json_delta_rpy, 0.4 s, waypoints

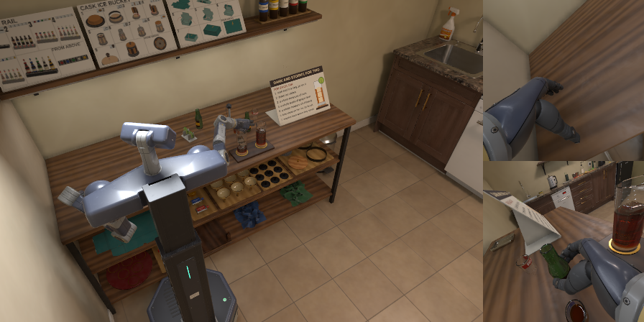R 587 -724 71, 59 -57 -57, -70 -72 0, 38, tips 15 18 125, 24 72 125, 6 72 126, -10 43 56, -22 42 51. L 379 311 63, 0 -4 -100, -100 4 -1, 96, tips 15 12 123, 21 -106 124, 4 -106 125, -13 -107 122, -28 -104 102. Base. Camera -966 129 1328, 66 -34 -67, -48 -88 -3

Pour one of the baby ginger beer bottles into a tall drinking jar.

{"right": {"position": {"x": -0.3, "y": 0.2, "z": -0.5}, "rotation": {"roll": 0.1, "pitch": 0.0, "yaw": 0.0}, "grip": 0.47, "thumb": {"thumb_x": -0.4, "thumb_y": -4.6, "thumb_z": 0.3}, "index": {"index_x": -0.2, "index_y": 4.6, "index_z": 0.1}, "middle": {"middle_x": 0.1, "middle_y": 3.8, "middle_z": 0.2}, "ring": {"ring_x": -0.3, "ring_y": -0.5, "ring_z": -0.3}, "little": {"little_x": 0.4, "little_y": 0.0, "little_z": -0.1}}, "left": {"position": {"x": 0.2, "y": 0.1, "z": -0.1}}, "base": {"forward": 0.0, "left": 0.2, "turn_left": 0.0}}
